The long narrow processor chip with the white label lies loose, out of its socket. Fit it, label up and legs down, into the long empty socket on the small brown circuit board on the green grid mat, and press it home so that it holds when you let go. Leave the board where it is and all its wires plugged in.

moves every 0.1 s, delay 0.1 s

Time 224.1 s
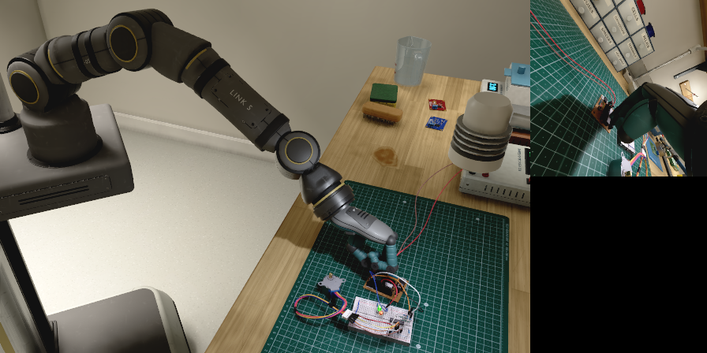C535 R540635372514593467582470451000t518537568i514540605m505537563e449568436

hold
hold
R500506500
R500503500
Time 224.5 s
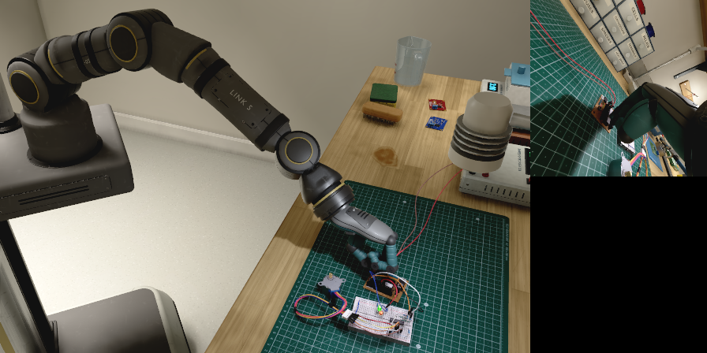C535 R540635372514593467582470451000t518537568i514540605m505537563e449568436

R500500500
R500496500
R500489500
R499481500
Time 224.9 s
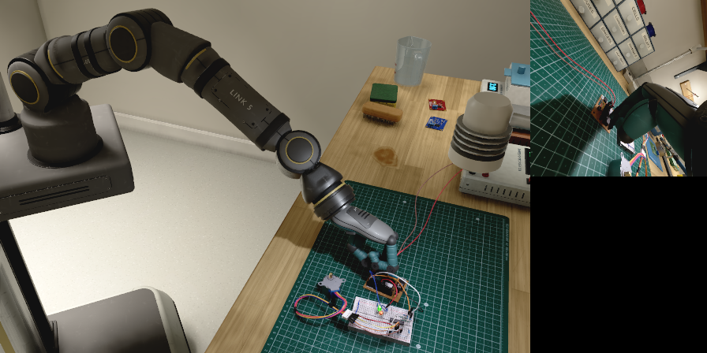C535 R540634372513594467582471451000t518537568i515539604m505537563e448567435

R498472502i500501500
R496466505
R494464509
R492463512
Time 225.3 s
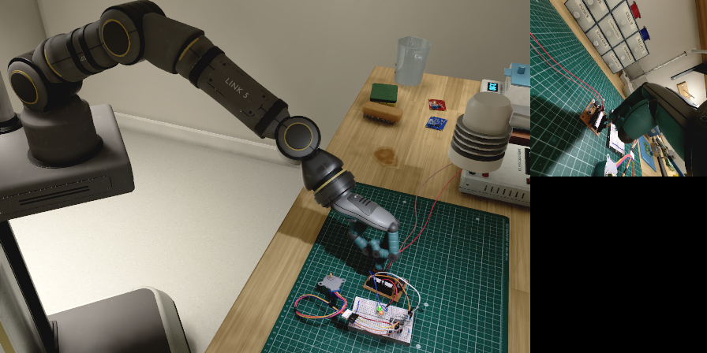C535 R539626373513594467582471451000t518537568i515538604m505537563e445561435

R492469512i500501500
R493476510
R495486506
Ri500501500
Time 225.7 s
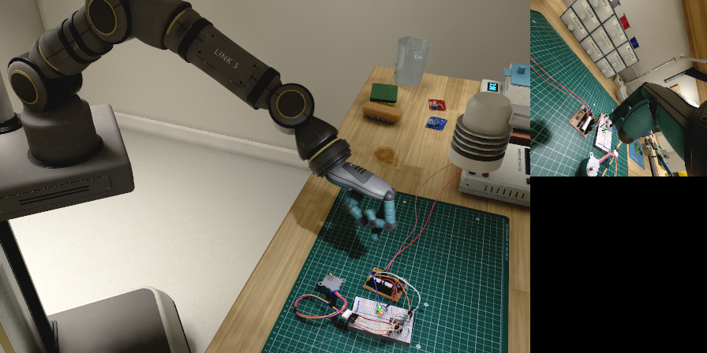C535 R537616376514594467582471451000t518537568i515537604m505537563e441555438

R499498502
hold
Ri500501500
hold
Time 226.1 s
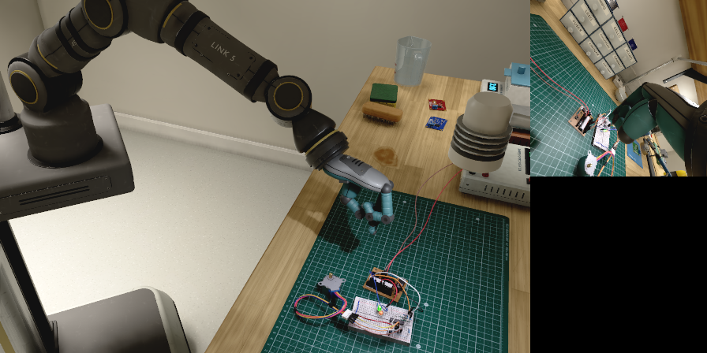C535 R536615376513594468582471450000t518537568i515537604m505537563e441554438

hold
hold
Ri499500500
hold
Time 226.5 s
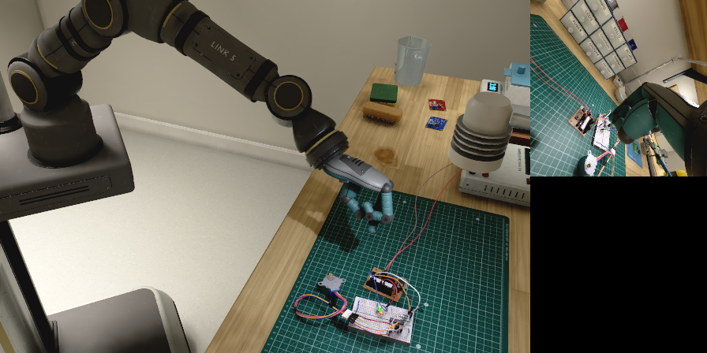C535 R536615377513594468582471450000t518537568i515537604m505537563e441554438

Ri500501501
Ri500502501
Ri500502501
hold
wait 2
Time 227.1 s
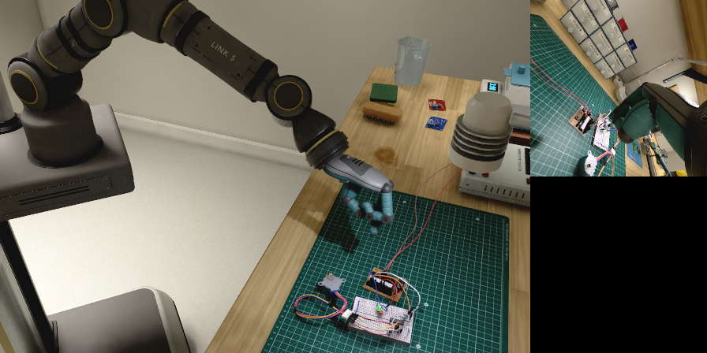C535 R536615376513594468582471451000t518537568i515540605m505537563e441554438

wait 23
R499507497
R498516495
R498528494
R500535495
R501537497
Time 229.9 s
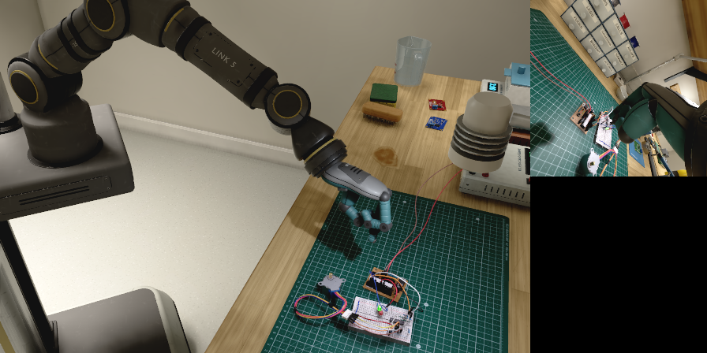C535 R536621375513594468582471450000t518537568i515540605m505537563e443557438

R501534498
R501527499
R501520499
R501513500
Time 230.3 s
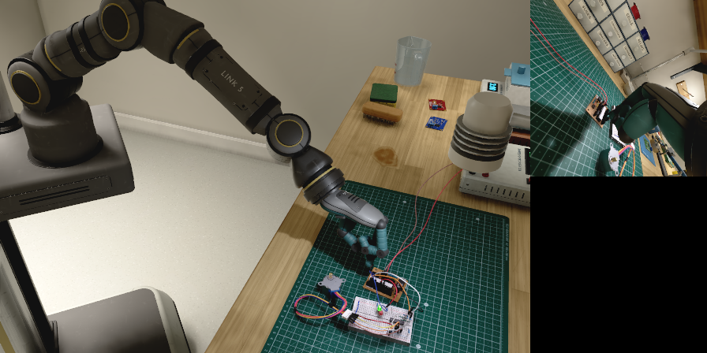C535 R536631374513594468582471451000t518537568i515540605m505537563e447562439

R500508500
R500505500
hold
hold
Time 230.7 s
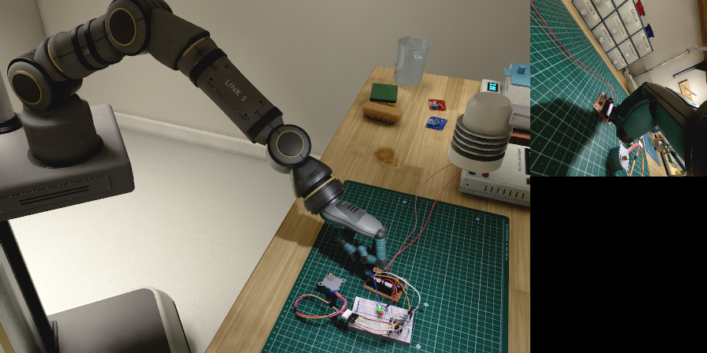C535 R536634374513594467582471451000t518537568i515540605m505537563e448563440

R500501500
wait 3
Ri499501500
hold
hold
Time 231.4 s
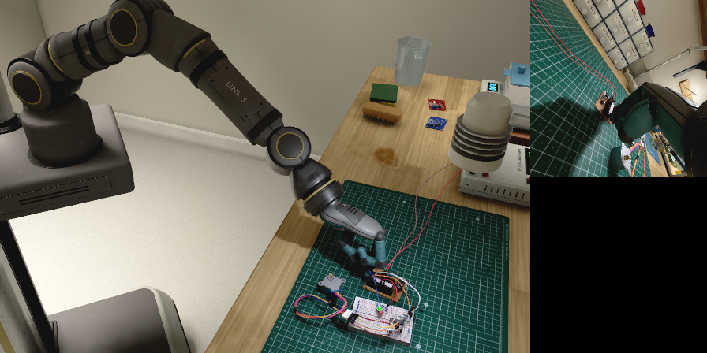C535 R536634374513594468582471451000t518537568i515539604m505537563e448563440

R500500501
hold
R499500501i500501501
R499500501
R499500501i500502501
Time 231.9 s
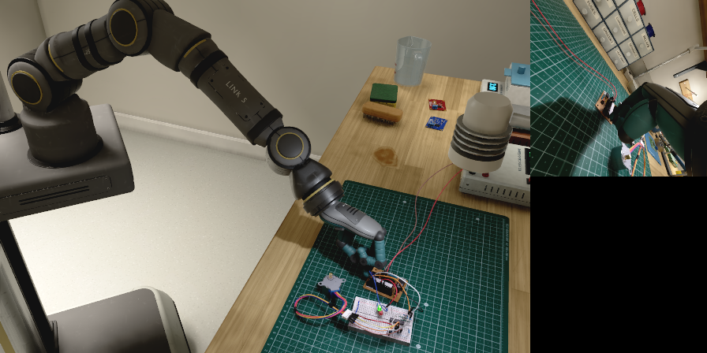C535 R536634374513594467582471451000t518537568i515540604m505537563e448563440

Ri500501500
Ri500499500
Ri499500500
Ri500501500
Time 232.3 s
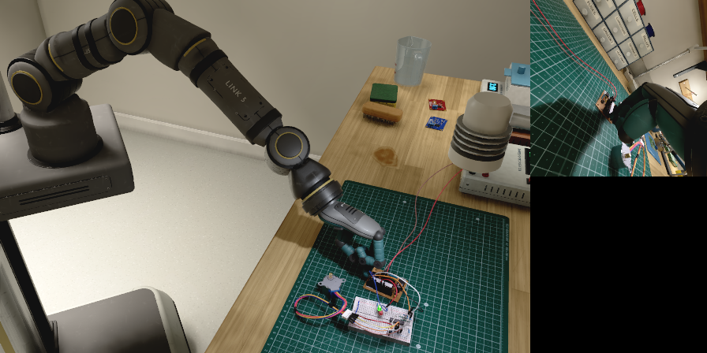C535 R536635374513594468582471450000t518537568i515539604m505537563e449563440

hold
hold
Ri500499500
R500500500i500500501
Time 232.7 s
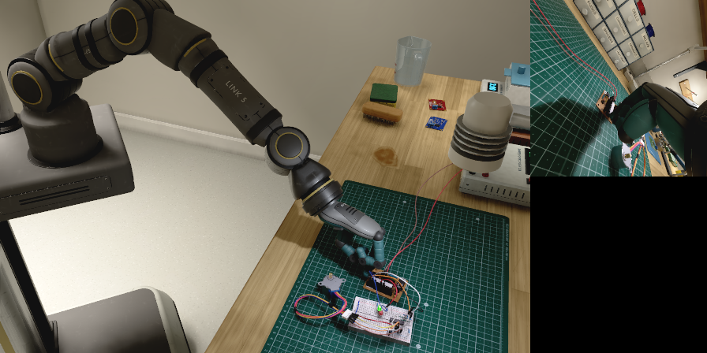C535 R536635374513594468582471451000t518537568i515540604m505537563e449563440

hold
R501500500
hold
R502500500
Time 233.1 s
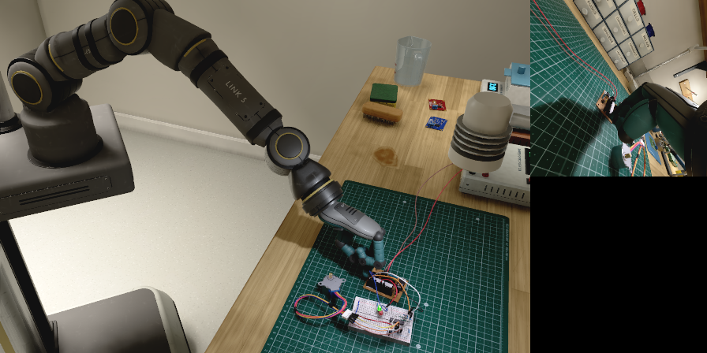C535 R536635374513594467582471451000t518537568i515539604m505537563e449563440

hold
hold
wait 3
R499499500
R498499501
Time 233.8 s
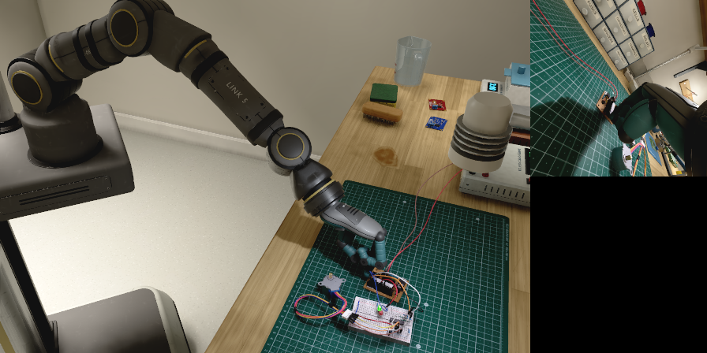C535 R536635374513594468582471451000t518537568i515539604m505537563e449564440

R497496502
R498492502
R499484502
R500477501
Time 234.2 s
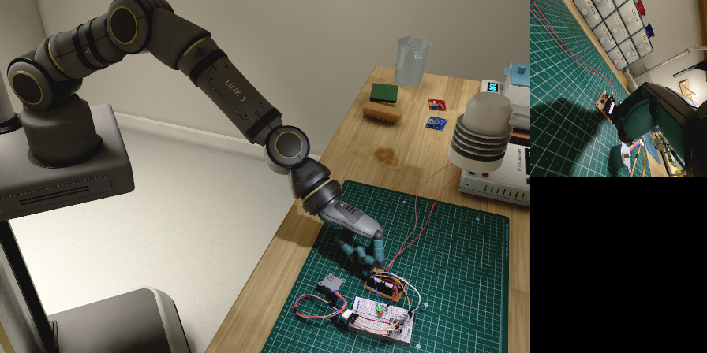C535 R535634375513594467582471451000t518537568i515539604m505537563e448562440

R500468502
R500463503
R501463505e484482492
R501468505
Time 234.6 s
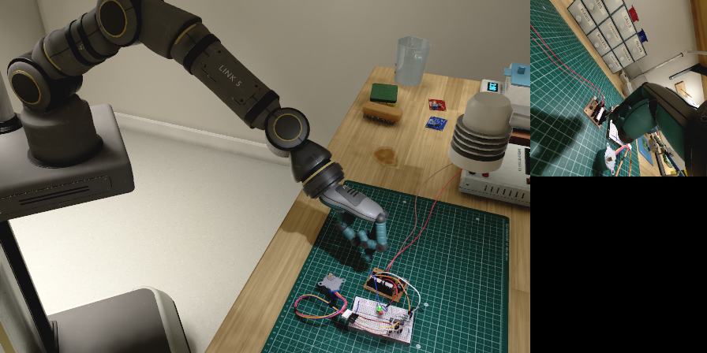C535 R536624375513594467582471451000t518537568i515539604m505537563e444557439

R501475504
R501482503
R501489503
hold
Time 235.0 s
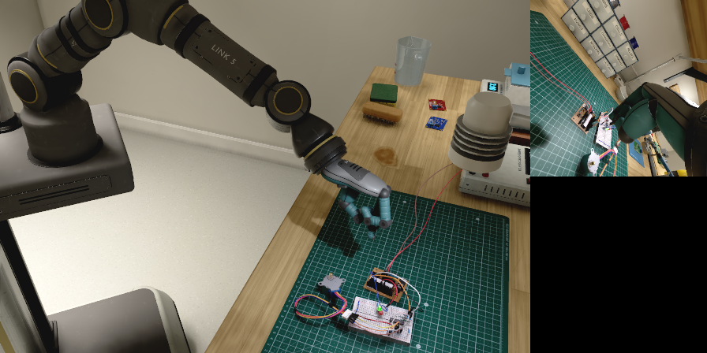C535 R536616376513594467582471451000t518537568i515539604m505537563e441554437

hold
R500499500
hold
hold
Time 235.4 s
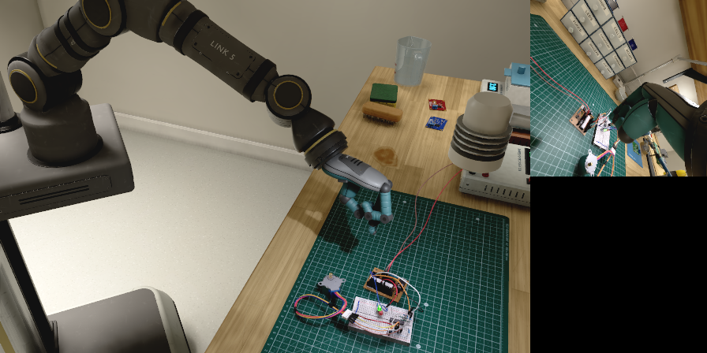C535 R536615377513594468582471450000t518537568i515539604m505537563e441553437

hold
hold
hold
hold
